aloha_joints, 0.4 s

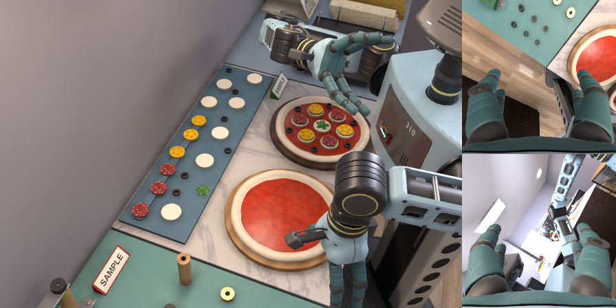R joints 88 41 -60 119 3 32 -93, 281 60 451, -38 88 27, 31 40 -86, 112, tips 19 -66 131, 19 66 131, -19 66 131, -19 -66 131. L joints -10 135 28 96 -44 95 -66, 417 318 266, 0 0 -100, 0 -100 0, 112, tips 19 66 131, 19 -66 131, -19 -66 131, -19 66 131. Torso joints 617. Base. Camera 676 659 964, -16 -66 -73, -98 22 2
[-0.179, 2.357, 0.481, 1.677, -0.776, 1.659, -1.156, 1.00, 0.019, 0.066, 0.131, 0.019, -0.066, 0.131, -0.019, -0.066, 0.131, -0.019, 0.066, 0.131, 1.542, 0.723, -1.046, 2.084, 0.047, 0.556, -1.631, 1.00, 0.019, -0.066, 0.131, 0.019, 0.066, 0.131, -0.019, 0.066, 0.131, -0.019, -0.066, 0.131, 0.617, 0.000, 0.000, 0.000]

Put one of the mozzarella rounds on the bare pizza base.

[-0.178, 2.358, 0.481, 1.677, -0.776, 1.660, -1.156, 1.00, 0.019, 0.066, 0.131, 0.019, -0.066, 0.131, -0.019, -0.066, 0.131, -0.019, 0.066, 0.131, 1.215, 0.939, -0.998, 2.251, 0.663, -0.348, -0.878, 1.00, 0.019, -0.066, 0.131, 0.019, 0.066, 0.131, -0.019, 0.066, 0.131, -0.019, -0.066, 0.131, 0.617, 0.000, 0.000, 0.000]
